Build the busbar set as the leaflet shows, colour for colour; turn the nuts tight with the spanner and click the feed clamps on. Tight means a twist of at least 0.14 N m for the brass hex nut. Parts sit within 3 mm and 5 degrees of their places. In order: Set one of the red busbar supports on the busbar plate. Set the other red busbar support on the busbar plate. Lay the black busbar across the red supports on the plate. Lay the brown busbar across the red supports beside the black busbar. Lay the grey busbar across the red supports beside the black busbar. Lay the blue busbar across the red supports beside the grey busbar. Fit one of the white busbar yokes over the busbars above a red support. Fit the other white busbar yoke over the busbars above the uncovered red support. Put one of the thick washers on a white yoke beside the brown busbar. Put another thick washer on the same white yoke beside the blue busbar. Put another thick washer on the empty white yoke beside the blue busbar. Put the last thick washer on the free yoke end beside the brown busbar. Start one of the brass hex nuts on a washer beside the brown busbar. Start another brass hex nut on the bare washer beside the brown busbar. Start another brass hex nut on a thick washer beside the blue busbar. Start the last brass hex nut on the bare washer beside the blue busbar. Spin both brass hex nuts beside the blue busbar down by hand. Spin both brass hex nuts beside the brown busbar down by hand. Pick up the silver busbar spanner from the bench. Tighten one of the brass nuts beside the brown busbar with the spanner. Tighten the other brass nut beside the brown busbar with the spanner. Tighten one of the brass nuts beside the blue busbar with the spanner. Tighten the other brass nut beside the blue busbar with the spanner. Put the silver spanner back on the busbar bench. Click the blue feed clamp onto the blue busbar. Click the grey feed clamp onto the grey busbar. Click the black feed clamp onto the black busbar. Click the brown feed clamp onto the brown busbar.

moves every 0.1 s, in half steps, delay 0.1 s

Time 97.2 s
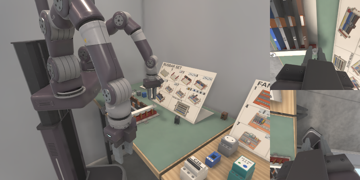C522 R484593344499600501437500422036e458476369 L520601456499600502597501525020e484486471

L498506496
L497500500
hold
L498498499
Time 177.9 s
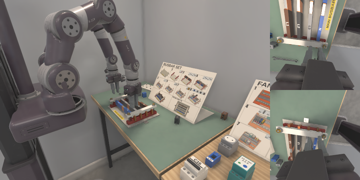C522 R493596433500600500454500411021e469479407 L462597486500600500423500436021e435476474

R521498512500394500500 L519498514500392500500
R521498512501394498500 L518500513500392500500
R519500511501394498500 L519500511498392499500
R519500511500394500500 L521498512498390499500
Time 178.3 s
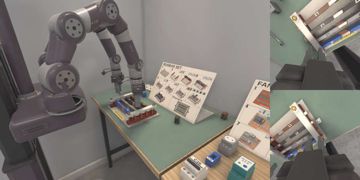C522 R499596436500600500542500409021e472481409 L467597489500600500506500400021e437478475

R521498512500394500500 L519498514500392500500
R521498512501394498500 L519500514500392500500
R519500511501394498500 L521498512500390500500
R521500512501394498500 L519498511500390500500
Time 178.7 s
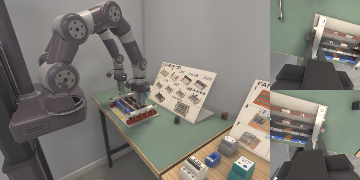C522 R503596439499600500591501459021e474483410 L471598492500600500571500430021e438480477

R521500512501394498500 L518500513500392500500
R521498512501394498500 L519500514500392500500
R519498511500396497500 L521498512501392498500
R519498511500396497500 L521498512501392498500
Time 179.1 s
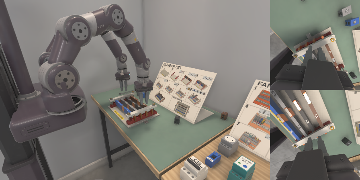C522 R508596442499600500592501538021e477486411 L476598495499600500600501506021e440483478

R519500511500394500500 L518500513500392500500
R519500511500394500500 L518498513500390500500
R521500512501394498500 L521498512501392498500
R521498512501396498500 L521500512501394498500
